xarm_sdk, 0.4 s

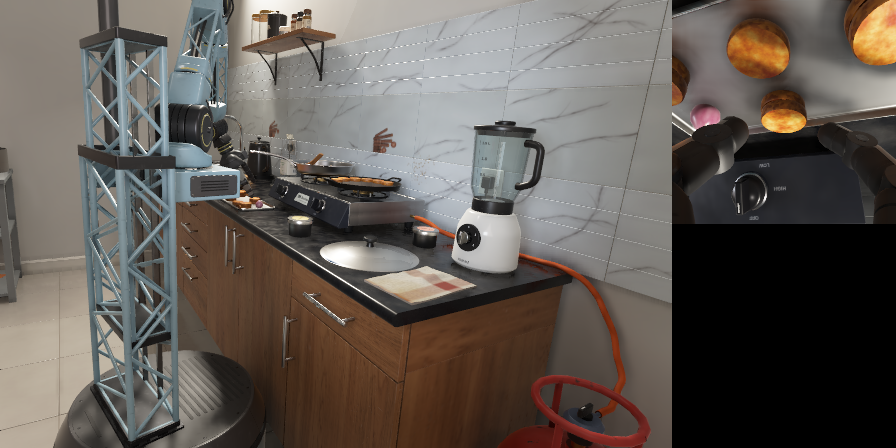R 468 296 878, 44 -24 -86, 50 87 1, 57, tips 0 -41 176, 30 122 160, 0 39 178, -30 124 157. Base. Camera -464 -1168 1157, 68 69 -23, 72 -69 7
arm.set_servo_cartesian([467.9, 296.3, 877.5, 179.2, 30.2, 149.8])
arm.set_gripper_position(317)
arm.move_thumb(0.0, -41.3, 175.8)
arm.move_index(30.3, 121.9, 159.5)
arm.move_middle(0.0, 38.7, 178.3)
arm.move_ring(-30.3, 124.3, 157.4)
base.move(0.0, 0.0, 0.0)

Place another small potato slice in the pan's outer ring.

arm.set_servo_cartesian([480.1, 291.5, 855.1, 179.2, 30.2, 149.8])
arm.set_gripper_position(219)
arm.move_thumb(0.0, -32.2, 175.8)
arm.move_index(30.3, 125.0, 156.6)
arm.move_middle(0.0, 29.4, 178.3)
arm.move_ring(-30.3, 123.7, 157.6)
